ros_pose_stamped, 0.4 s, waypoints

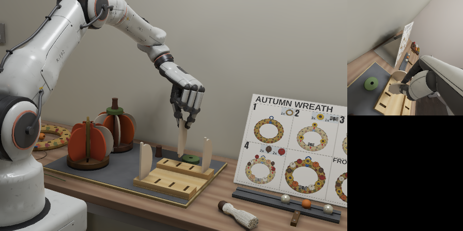R 709 -80 973, -21 -7 -98, 2 -100 6, 0, tips 22 54 176, 24 76 178, 9 62 91, -14 58 81, -31 58 73. Base. Camera -471 -625 1365, 86 43 -27, 46 -89 5
pose: {position: {x: 0.7094, y: -0.0800, z: 0.9726}, orientation: {x: 0.994, y: 0.009, z: -0.105, w: 0.033}}
gripper: {position: 0.0000}
thumb: {thumb_x: 0.0215, thumb_y: 0.0545, thumb_z: 0.1759}
index: {index_x: 0.0236, index_y: 0.0762, index_z: 0.1783}
middle: {middle_x: 0.0093, middle_y: 0.0619, middle_z: 0.0907}
ring: {ring_x: -0.0138, ring_y: 0.0583, ring_z: 0.0809}
little: {little_x: -0.0306, little_y: 0.0584, little_z: 0.0733}
base: {forward: 0.0000, left: 0.0000, turn_left: 0.000}

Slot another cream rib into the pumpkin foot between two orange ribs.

pose: {position: {x: 0.7076, y: 0.0123, z: 1.0141}, orientation: {x: 0.993, y: 0.063, z: -0.095, w: 0.024}}
thumb: {thumb_x: 0.0231, thumb_y: 0.0679, thumb_z: 0.1714}
index: {index_x: 0.0262, index_y: 0.0610, index_z: 0.1726}
middle: {middle_x: 0.0093, middle_y: 0.0633, middle_z: 0.0887}
ring: {ring_x: -0.0145, ring_y: 0.0606, ring_z: 0.0796}
little: {little_x: -0.0303, little_y: 0.0588, little_z: 0.0723}
base: {forward: -0.0002, left: 0.0000, turn_left: 0.000}
